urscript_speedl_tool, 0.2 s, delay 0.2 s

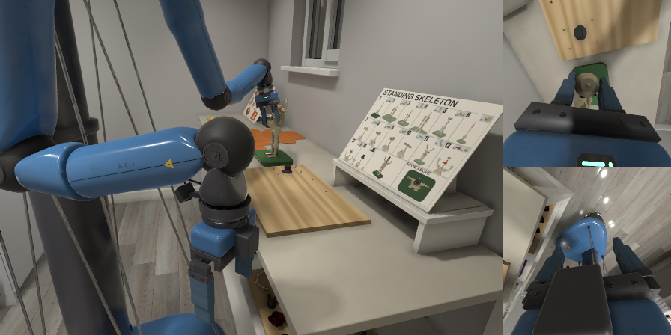R -33 327 349, -1 100 0, -49 0 -87, 94. L 91 253 1233, 23 97 -5, -96 23 18, 42. Base. Camera 466, 1 35 94, 100 -2 0

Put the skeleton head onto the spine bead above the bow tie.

speedl(in_tool([0.000, 0.000, 0.000, 0.00, 0.00, 0.00]), a=5) # right
rq_move(0) # right
speedl(in_tool([-0.098, -0.022, -0.087, 0.25, 0.06, -1.22]), a=5) # left
rq_move(167) # left
set_base([0.000, 0.000, 0.00])
